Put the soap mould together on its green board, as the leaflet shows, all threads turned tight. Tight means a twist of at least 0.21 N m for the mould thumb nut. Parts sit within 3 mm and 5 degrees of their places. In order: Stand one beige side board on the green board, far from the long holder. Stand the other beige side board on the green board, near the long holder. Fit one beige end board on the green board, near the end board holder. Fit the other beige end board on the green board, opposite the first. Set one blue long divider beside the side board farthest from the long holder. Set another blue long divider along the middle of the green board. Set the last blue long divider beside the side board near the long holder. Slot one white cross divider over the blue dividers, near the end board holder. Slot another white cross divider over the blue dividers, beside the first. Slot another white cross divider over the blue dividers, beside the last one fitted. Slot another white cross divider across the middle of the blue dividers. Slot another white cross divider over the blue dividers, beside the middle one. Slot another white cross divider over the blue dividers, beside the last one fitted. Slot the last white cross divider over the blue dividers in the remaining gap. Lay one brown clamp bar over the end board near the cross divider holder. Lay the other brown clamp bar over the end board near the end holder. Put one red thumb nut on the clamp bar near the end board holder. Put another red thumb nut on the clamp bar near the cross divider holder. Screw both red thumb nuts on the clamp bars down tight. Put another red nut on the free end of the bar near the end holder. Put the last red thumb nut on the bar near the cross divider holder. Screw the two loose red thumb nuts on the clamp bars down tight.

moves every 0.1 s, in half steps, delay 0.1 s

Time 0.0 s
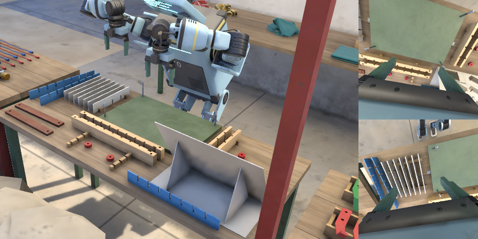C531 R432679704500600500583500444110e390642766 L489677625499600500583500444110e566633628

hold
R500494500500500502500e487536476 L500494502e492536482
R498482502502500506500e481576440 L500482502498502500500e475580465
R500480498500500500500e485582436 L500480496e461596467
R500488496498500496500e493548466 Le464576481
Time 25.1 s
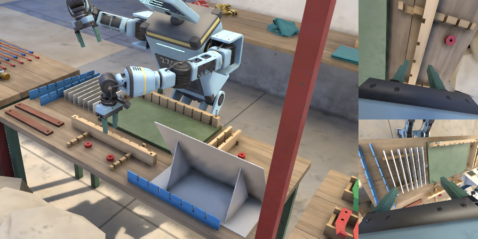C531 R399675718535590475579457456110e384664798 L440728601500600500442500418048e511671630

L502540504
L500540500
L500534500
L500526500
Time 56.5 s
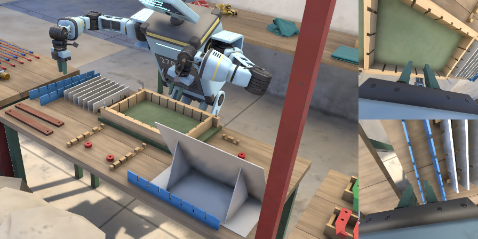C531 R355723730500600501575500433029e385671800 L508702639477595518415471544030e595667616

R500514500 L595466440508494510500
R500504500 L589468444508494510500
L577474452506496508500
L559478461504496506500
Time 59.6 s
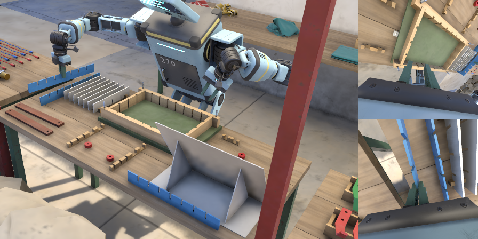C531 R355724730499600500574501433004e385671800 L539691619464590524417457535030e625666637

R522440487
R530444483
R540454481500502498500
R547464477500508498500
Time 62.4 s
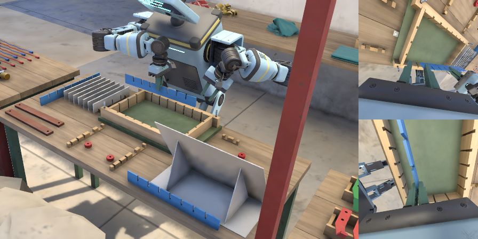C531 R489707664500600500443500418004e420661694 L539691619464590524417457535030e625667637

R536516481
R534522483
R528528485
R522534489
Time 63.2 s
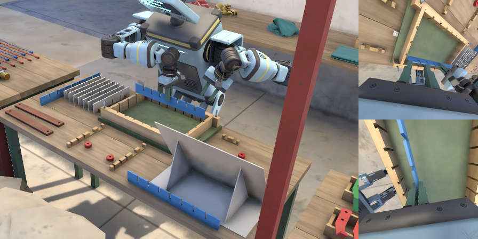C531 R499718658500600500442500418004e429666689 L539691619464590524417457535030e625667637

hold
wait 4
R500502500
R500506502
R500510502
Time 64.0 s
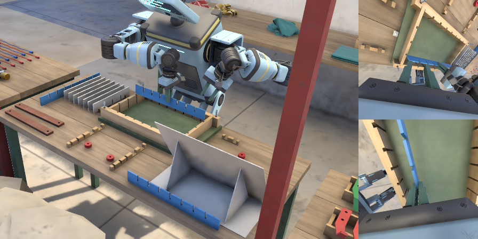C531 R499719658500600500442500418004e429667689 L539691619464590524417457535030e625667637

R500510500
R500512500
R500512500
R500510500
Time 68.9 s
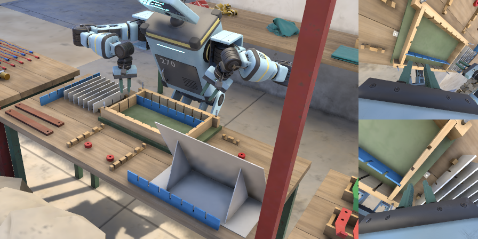C531 R438722686500600500402500478025e381669742 L539691619464590524417457535030e625667637

R391500551500536500500e477500621
R391502551500536500500e489500614
R391500551500538502500
R391500549502538502500
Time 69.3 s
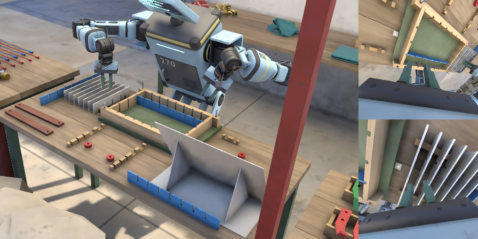C531 R417722696500600500400500503025e378669763 L539691619464590524417457535030e625667637

R391500549502538500500
R391500551500538500500
R393500550500538502500
R397500546500536502500
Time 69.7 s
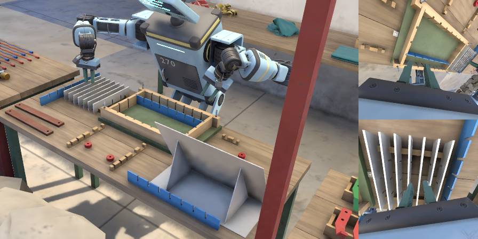C531 R393722708501600500405500532025e380670783 L539691619464590524417457535030e625667637

R407502542500532502500
R427508534500526500500
R449514523500520500500
R470520513
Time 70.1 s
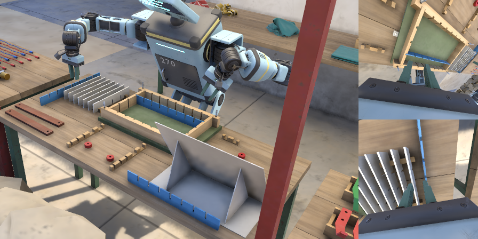C531 R373723717500600500416500554025e382670793 L539691619464590524417457535030e625667637

R488522506
R496514502
hold
hold
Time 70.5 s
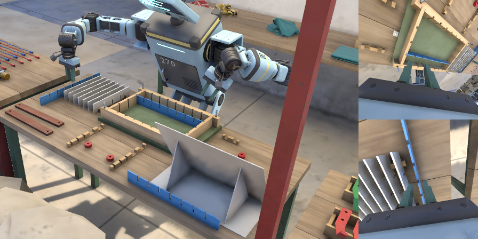C531 R369727719500600500418500558025e383671795 L539691619464590524417457535030e625667637

hold
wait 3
R502516500
R502530500
R502538500
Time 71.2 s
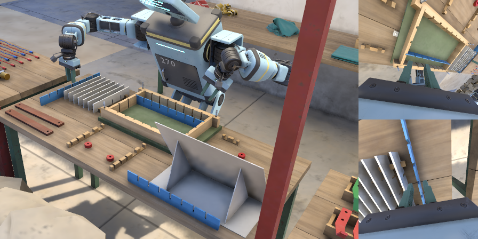C531 R369729719500600500418500557025e383671794 L539691619464590524417457535030e625667637

R500538500
R500534500
R500524500500502500475
R500514500
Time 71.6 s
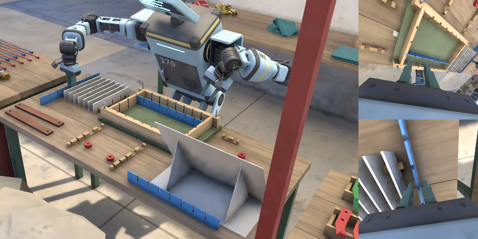C531 R369737719500600500418500558025e383673794 L539691619464590524417457535030e625667637

hold
hold
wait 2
R500496500
R500478500e498488498
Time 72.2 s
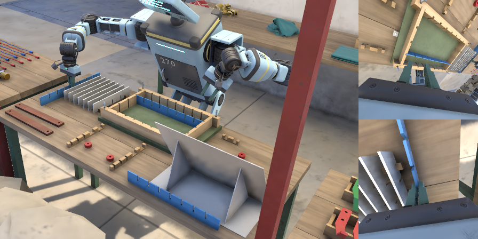C531 R369738719500600500419500558004e383673794 L539691619464590524417457535030e625667637

R500458500
R500442498
R502436498
R506434496
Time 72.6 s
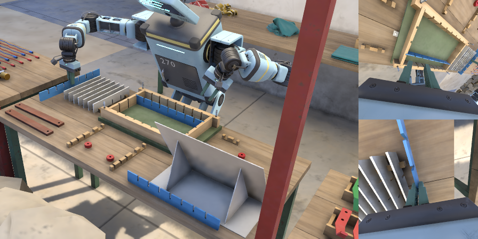C531 R369728719500600500419500558004e383670794 L539690619464590524417457535030e625667636

R512436494
R522440487
R530444481500498500500
R535454477500494500500
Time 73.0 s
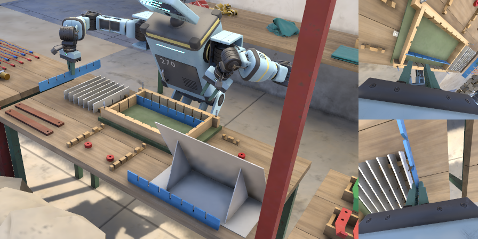C531 R373715717500600500419500558004e382668792 L539691619464590524417457535030e625667636

R541466475500490500500
R549476469500476500500
R559482465500464500500
R577490452500458500500e489488444
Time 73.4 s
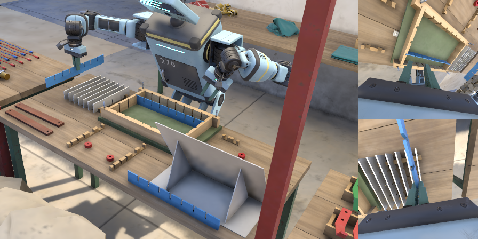C531 R381708712500600500413500550004e381667787 L539691619464590524417457535030e625667636

R595496442500458500500e488486426
R605500436500460498500e490490412
R607500436500460498500e496494400
R607498436500460500500e502492394
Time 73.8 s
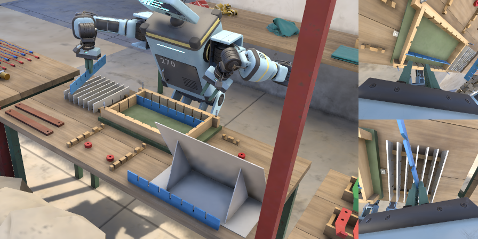C531 R401707699500600500402500520004e378664772 L539691619464590524417458535030e625667636

R607500436500462500500e509490390
R607502438500462498500e519490388
R607498438500460498500e529492385
R605498436500460500500e539494383
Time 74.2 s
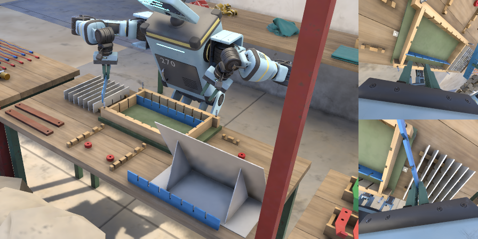C531 R424707685500600500401500490004e381662747 L539691619464590524417458535030e625667637

R605500436498460500500e549494387
R607500436498462500500e558494393
R607498436498462498500e568490398
R605500436500460498500e576494404
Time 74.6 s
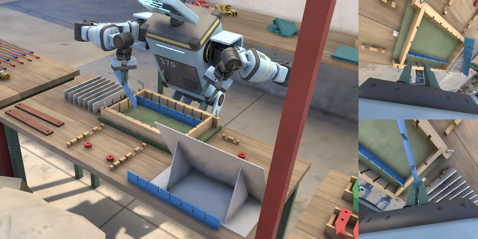C531 R448707671499600500408499460004e392661721 L539691619464590524417458535030e625667636

R603500438500460500500
R595502442498460500500
R583502450498460498500
R557504465500464498500
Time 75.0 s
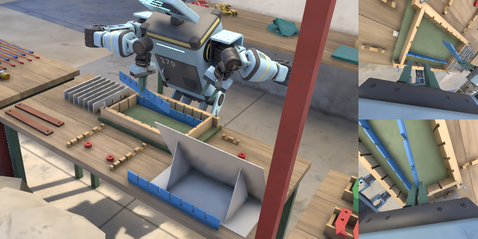C531 R471707657499600500425500434004e409660702 L539691619464590524417458535030e625667637

R535504477498470500500
R528506481498482500500
R532510479500492500500
R534516479
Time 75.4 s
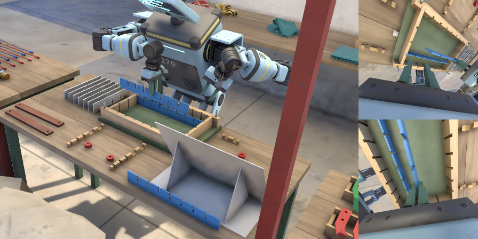C531 R481708651500600500441500419004e419661695 L539691619464590524417458535030e625667637

R532522481
R526528483
R520532488
R514532492
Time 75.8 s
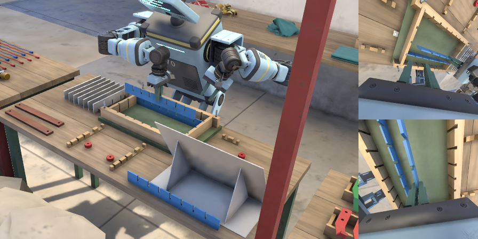C531 R488713647500600500442500418004e426663691 L539691619464590524417457535030e625667637

R508528496
R502518498
hold
hold
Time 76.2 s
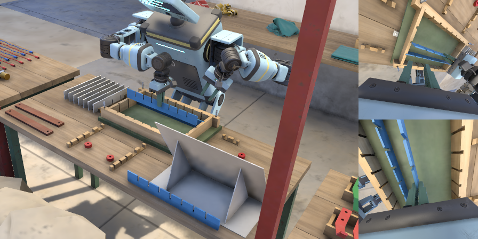C531 R490719645500600500442500418004e428666690 L539691619464590524417457535030e625667637

hold
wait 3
R500502500
R500506502
R502508502
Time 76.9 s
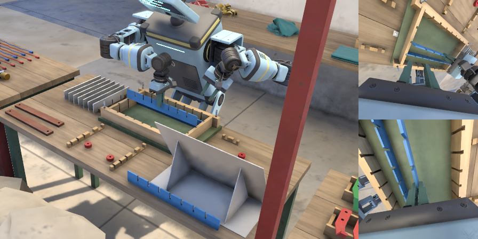C531 R490719646500600500442500418004e428666690 L539691619464590524417457535030e625667637

R500510500
R500512500
R500512500
R500510500
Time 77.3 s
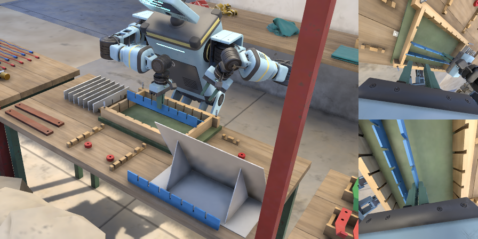C531 R490722646500600500442500418004e428668690 L539691619464590524417457535030e625667637

R500510500
R500510500
R500510500
R500510500
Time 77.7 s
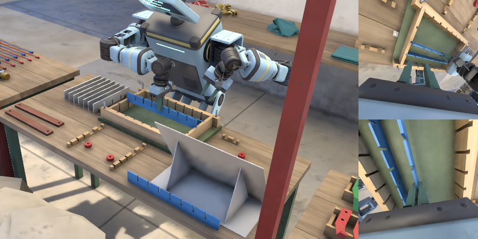C531 R490724646500600500442500418004e428669690 L539691619464590524417457535030e625667637

R500510500
R500512500
R500512500
R500510500
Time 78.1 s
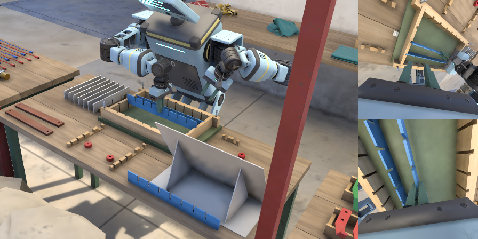C531 R490726646500600500442500418004e428670690 L539691619464590524417457535030e625667637

R500510500
R500510500
R500510500
R500510500
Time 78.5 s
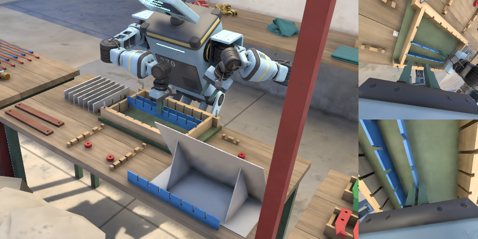C531 R490729646500600500442500418004e428672690 L539691619464590524417457535030e625667637

R500512500
R500512500
R500510500
R500510500
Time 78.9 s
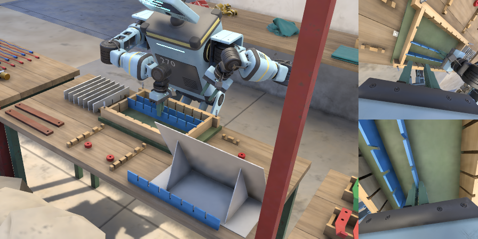C531 R490731646500600500442500418004e428673690 L539691619464590524417457535030e625667637

R500510500
R500510500
hold
hold
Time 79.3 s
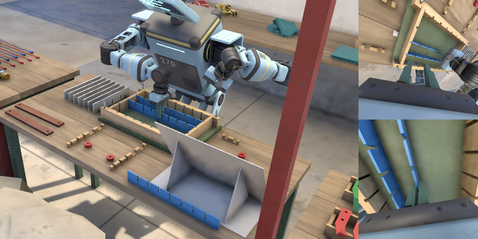C531 R490733646500600500442500418004e428674690 L539691619464590524417457535030e625667637

R500500500
hold
hold
hold
R500500500500500500517
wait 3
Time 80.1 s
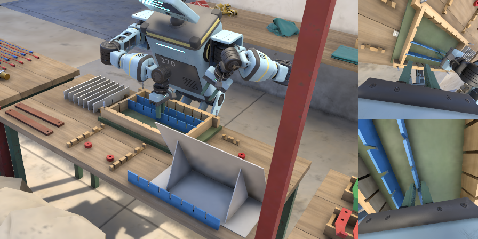C531 R490733646500600500442500418021e428674690 L539691619464590524417457535030e625667637

R500496500
R500486500
R500470500
R500448500
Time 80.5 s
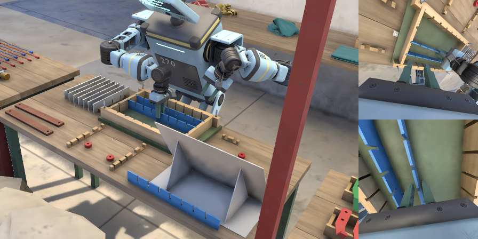C531 R490731646500600500442500418021e428672690 L539691619464590524417457535030e625667637

R500434500
R500436500
R500448500
R500462500
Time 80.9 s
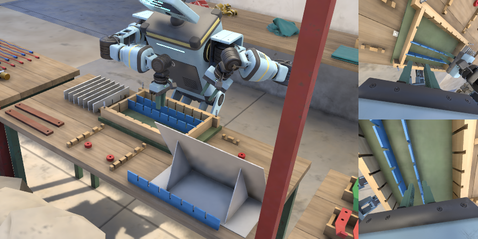C531 R490718646500600500442500418021e428665690 L539691619464590524417457535030e625667637

R500474500
hold
R500498500
hold
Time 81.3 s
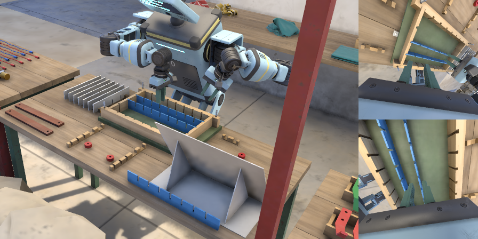C531 R490713646500600500442500418021e428664690 L539691619464590524417457535030e625667637

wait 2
B501502500
B503506500
B505511500
B507515500
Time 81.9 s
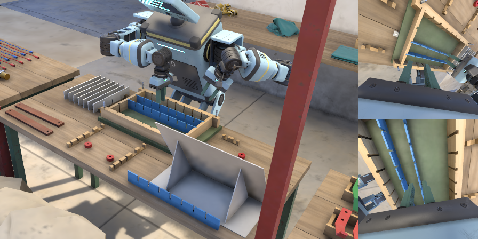C531 R490713645500600500442500418021e428664689 L540690618464590524417458535030e626667636

B509518500
B511522500
B512525500
B513528500
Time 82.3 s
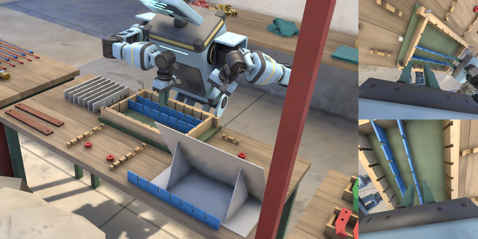C531 R495713637500600500442500418021e433664681 L544690611464590524417458535030e630667628

B515531500
B516533500
B516534500
B517535500
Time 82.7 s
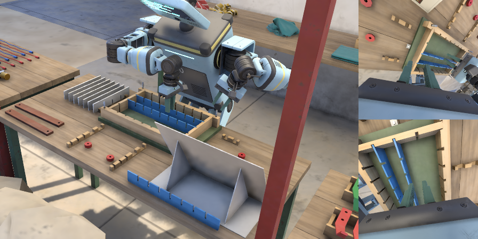C531 R503713622500600500442500418021e442664665 L553691595464590524417457535030e639667611

B518537500
B518538500
B518537500
B518537500
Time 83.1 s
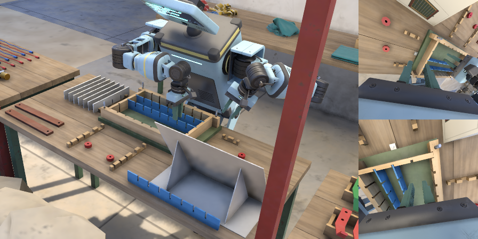C531 R512713606500600500442500418021e451664649 L562691579464590524417457535030e648667595

B517536500
B517535500
B516533501
B515531501
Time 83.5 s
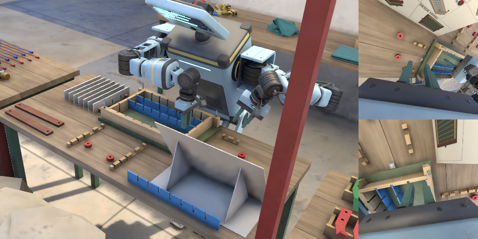C531 R520713593500600500442500418021e458664637 L569691566464590524417457535030e655667584

B513528500
B512525500
B511522500
B509518500
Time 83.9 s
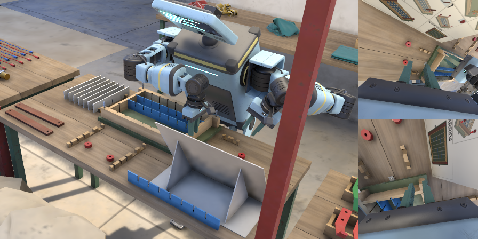C531 R527713580500600500442500418021e465664625 L576691554464590524417457535030e662667572

B507515500
B505511500
B503507500
hold
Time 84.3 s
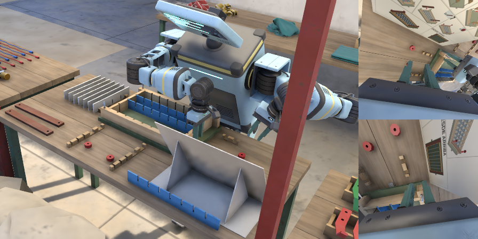C531 R531713574500600500442500418021e468664618 L580691547464590524417457535030e666667565

hold
hold
hold
hold
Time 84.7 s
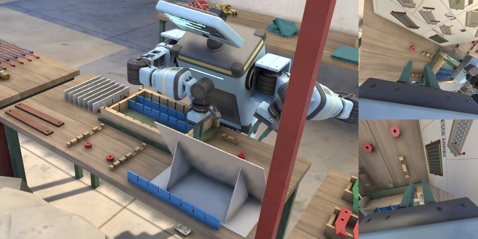C531 R531713573500600500442500418021e469664618 L580690547464590524417457535030e666667564

R500478500
R500452500
R500430500
R500418500
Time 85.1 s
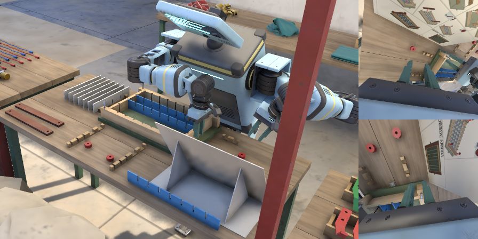C531 R531708573500600500442500418021e469661618 L580691546464590524417457535030e666667564

R496412498e510438508 Le500500500
R492412494e508428514
R480416488e508436514
R466424479500500498508e502438520
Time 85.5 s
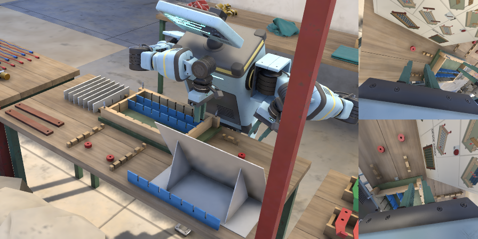C531 R529687572500600500442500418021e471645620 L580691546464590524417457535030e666667564

R445438465496500494500
R427450452492500490500
R409472442492502488500
R398490434492502488500
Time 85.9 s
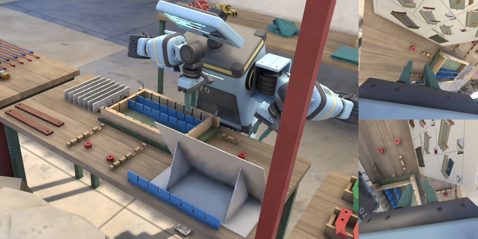C531 R519675565504600497442500418029e468640623 L580691547464590524417457535030e666667564

R394500432492500488500
R396502432492500490500
R398506432492502490500
R405514436490502488500
